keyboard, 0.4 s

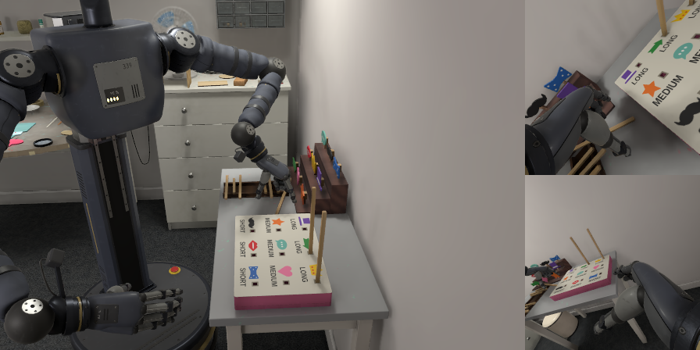R -231 593 642, 30 46 84, 95 -8 -29, 96, tips 15 -12 123, 21 106 124, 4 106 125, -13 107 122, -28 104 102. L 36 655 1115, 0 100 0, -97 0 25, 68, tips 16 9 124, 15 -103 124, 7 -43 74, -10 -41 66, -22 -39 60. Base. Camera 719, 0 46 89, 100 1 0

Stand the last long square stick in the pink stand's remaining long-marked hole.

L> w1 i1 l1 thumb -1 -3 1 index 0 4 1
